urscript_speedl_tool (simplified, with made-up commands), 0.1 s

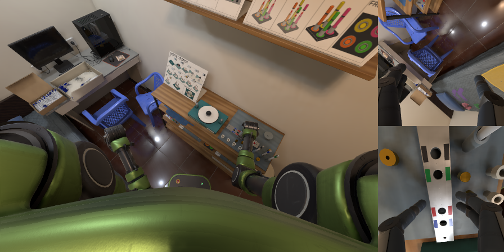R 425 935 391, -2 100 -2, -63 -3 -78, 57, tips 0 -37 145, 12 36 147, -12 37 147. L -436 766 269, -35 82 45, -13 44 -89, 126, tips 0 75 145, 12 -74 147, -12 -74 147. Base. Camera 981, 0 90 44, 100 0 0

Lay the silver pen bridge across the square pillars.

right: speedl(in_tool([-0.001, -0.002, 0.011, 0.02, -0.02, 0.04]), a=5)
right: rq_move(168)
right: set_thumb([0.000, 0.021, 0.000])
right: set_index([0.000, -0.026, 0.000])
right: set_middle([0.000, -0.018, 0.000])
left: speedl(in_tool([0.000, 0.000, 0.000, 0.00, 0.00, 0.00]), a=5)
left: rq_move(0)
left: set_thumb([0.000, 0.000, 0.000])
left: set_index([0.000, 0.000, 0.000])
left: set_middle([0.000, 0.000, 0.000])
set_base([0.000, 0.000, 0.00])
